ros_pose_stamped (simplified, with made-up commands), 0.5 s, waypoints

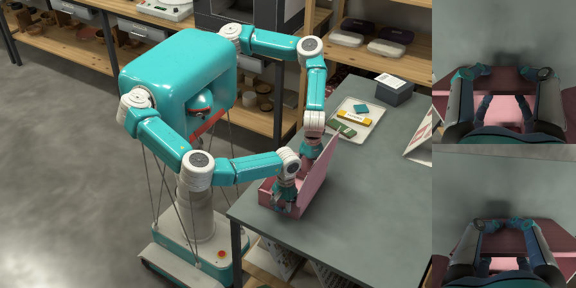R 514 -114 31, -1 -1 -100, -76 66 0, 10, tips 0 -12 121, 12 0 122, 0 12 122, -11 0 122. L 499 98 45, 0 2 -100, 67 75 1, 62, tips 0 37 123, 37 0 123, 0 -38 123, -38 0 124. Base. Camera 1001 -1045 1206, -48 59 -65, 80 59 -6
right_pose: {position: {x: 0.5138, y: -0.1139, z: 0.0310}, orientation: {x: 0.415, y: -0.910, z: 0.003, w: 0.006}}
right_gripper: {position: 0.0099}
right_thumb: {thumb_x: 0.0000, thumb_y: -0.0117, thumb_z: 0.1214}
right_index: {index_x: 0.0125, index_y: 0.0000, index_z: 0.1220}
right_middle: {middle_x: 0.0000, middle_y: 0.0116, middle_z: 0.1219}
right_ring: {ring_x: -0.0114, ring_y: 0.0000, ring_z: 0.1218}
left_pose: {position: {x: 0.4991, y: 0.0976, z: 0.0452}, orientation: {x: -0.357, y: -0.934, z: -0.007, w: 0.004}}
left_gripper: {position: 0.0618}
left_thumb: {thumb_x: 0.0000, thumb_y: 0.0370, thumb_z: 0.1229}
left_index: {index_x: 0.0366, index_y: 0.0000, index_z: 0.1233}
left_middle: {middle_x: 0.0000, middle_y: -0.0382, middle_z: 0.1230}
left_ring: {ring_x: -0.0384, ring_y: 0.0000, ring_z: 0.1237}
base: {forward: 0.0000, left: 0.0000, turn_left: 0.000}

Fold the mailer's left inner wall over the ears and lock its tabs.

right_pose: {position: {x: 0.5136, y: -0.1135, z: 0.0295}, orientation: {x: 0.415, y: -0.910, z: 0.006, w: 0.007}}
right_gripper: {position: 0.0000}
right_thumb: {thumb_x: 0.0000, thumb_y: 0.0163, thumb_z: 0.0984}
right_index: {index_x: -0.0265, index_y: 0.0020, index_z: 0.0825}
right_middle: {middle_x: 0.0010, middle_y: -0.0289, middle_z: 0.0789}
right_ring: {ring_x: 0.0286, ring_y: 0.0020, ring_z: 0.0803}
left_pose: {position: {x: 0.5013, y: 0.0984, z: 0.0401}, orientation: {x: -0.357, y: -0.934, z: -0.008, w: 0.003}}
left_gripper: {position: 0.0582}
left_thumb: {thumb_x: 0.0000, thumb_y: 0.0345, thumb_z: 0.1229}
left_index: {index_x: 0.0342, index_y: 0.0000, index_z: 0.1233}
left_middle: {middle_x: 0.0000, middle_y: -0.0353, middle_z: 0.1230}
left_ring: {ring_x: -0.0347, ring_y: 0.0000, ring_z: 0.1228}
base: {forward: 0.0002, left: 0.0000, turn_left: 0.000}
